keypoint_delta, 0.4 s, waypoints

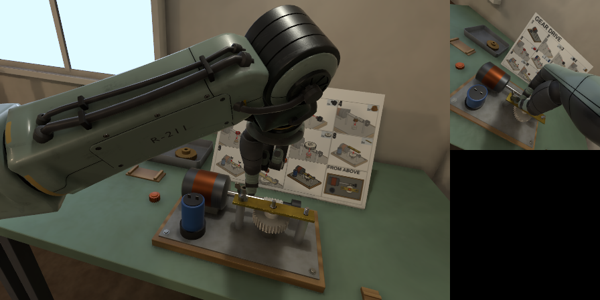R 68 259 361, -1 100 0, 25 0 97, 0, tips 20 47 149, 22 64 151, 8 53 78, -13 51 70. Camera 410, 3 47 88, 100 -7 0

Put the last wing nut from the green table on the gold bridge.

R575500492501500495503500504t500507498i501493497m500501501r500500500
